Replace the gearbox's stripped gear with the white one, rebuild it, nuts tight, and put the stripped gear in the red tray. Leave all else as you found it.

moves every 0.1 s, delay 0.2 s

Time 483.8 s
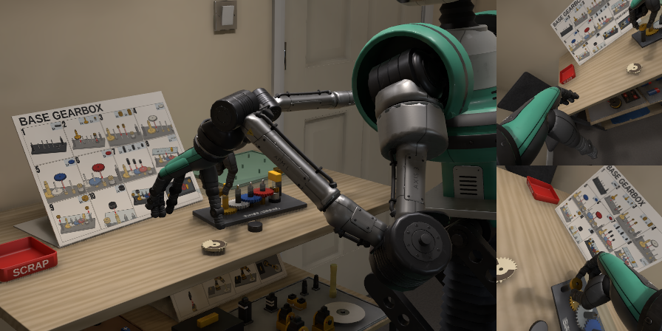C516 R482623626499600500404499529011t514529624i516564625m507545563r490543556l478542551e579576663 L475601525500600500580500440096t515512623i521394624m504394625r487393622l472396602e556600480

R501499499500515500500
R501499499500514499500
R501499499500509499500
R501499500500504500500t510519494i502482494
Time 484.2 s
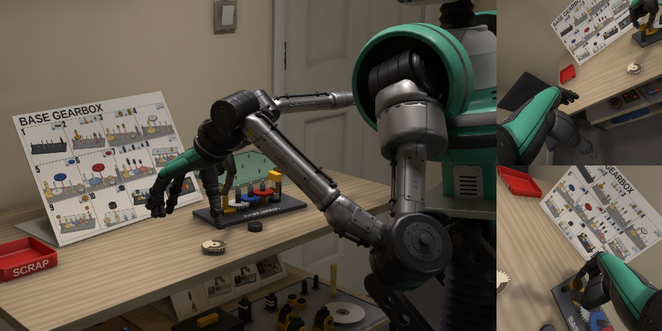C516 R482623626499600500411499546011t513529624i516564625m507545563r490543556l478542551e576576660 L475601525501600500580500440096t515512623i521394624m504394625r487393622l472396602e556600480

hold
hold
R501500500500507500500
R501500500500513500500
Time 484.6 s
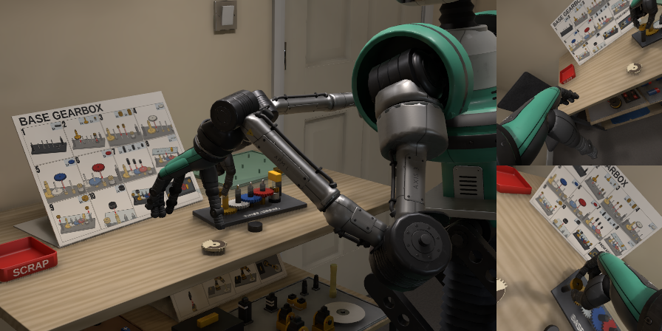C516 R482623626499600500414500551011t513529624i516564625m507545563r490543556l478542551e576576660 L475601525500600500580500440096t515512623i521394624m504394625r487393622l472396602e556600480

R501499500500516499500
R501499500500515499500
R501500500500510500500t511519494
hold
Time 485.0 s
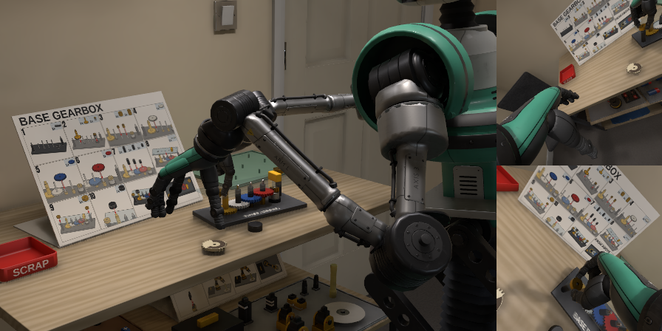C516 R482623626500600500423500564011t513529624i516564625m507545563r490543556l478542551e574577656 L475601525500600500580500440096t515512623i521394624m504394625r487393622l472396602e556600480

hold
Rt509514496i501486496
Rt503505499i500495499
Rt500499500i500501500
Rt500499500i500501500
Rt500498500i500501500
Rt501498500i500501500
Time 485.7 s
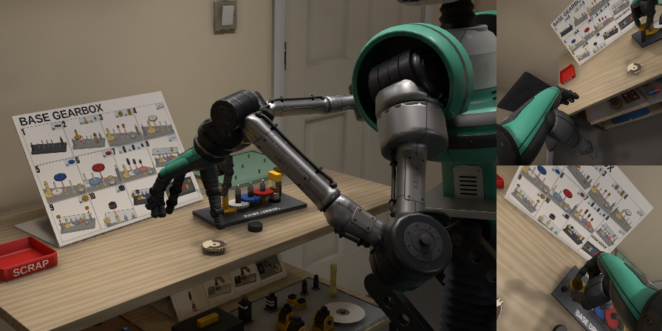C516 R482623626499600500427500568013t513527624i516566626m507545563r490543556l478542551e573577655 L475601525500600500580500440096t515512623i521394624m504394625r487393622l472396602e556600480

R500499500t501494500i500505500m500499502r500499501l500499501
Ri500506499m500499506r500500503l500499504
Rt501496500r500499505l500499503
Ri499501500m500500506r500497505l501499506
R500498500m500500506r500498505
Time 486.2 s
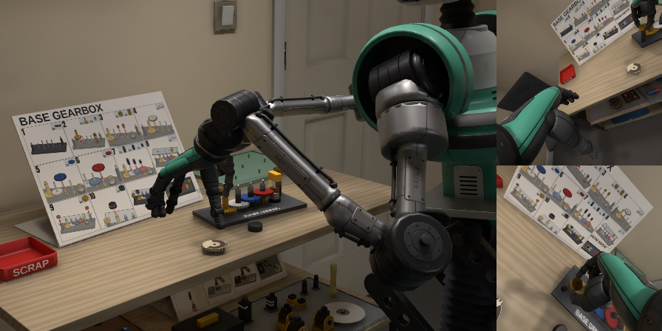C516 R482623626500600500427500569021t514522624i516572625m507544566r490543558l478541553e573577655 L475601525500600500580500440096t515512623i521394624m504394625r487393622l472396602e556600480

R500491500r500499504l501499504
R500484500t501500501m500500503r500501503l500500502
R500487500r500500502
Rm500500501l500500501
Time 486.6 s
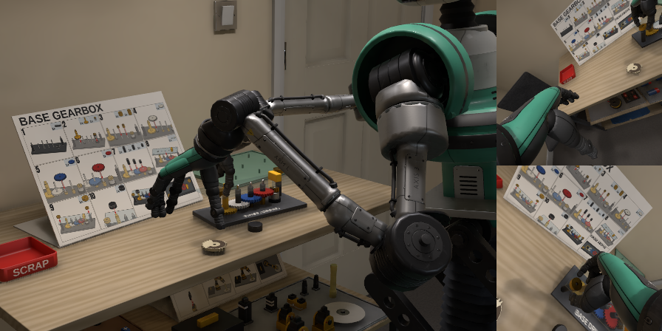C516 R482620626499600500427500569022t514521624i515572626m507544573r490541564l479539558e573576655 L475601525500600500580500440096t515512623i521394624m504394625r487393622l472396602e556600480

Rr500499501
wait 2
Rt500497501i501505501m499500505
Rt500487501i501516501m499503521
Rt500475500i503525500m497525542
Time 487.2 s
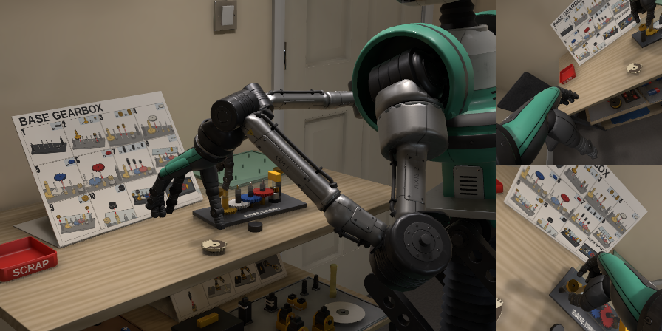C516 R482618626499600500427500569022t515521625i515572626m507544574r490540566l479539560e573575655 L475601525500600500580500440096t515512623i521394624m504394625r487393622l472396602e556600480

Rt500471498i506524499m499549546
Rt500478497i506518498m499558529
Ri506509498m503538509
Ri503504499m502520500
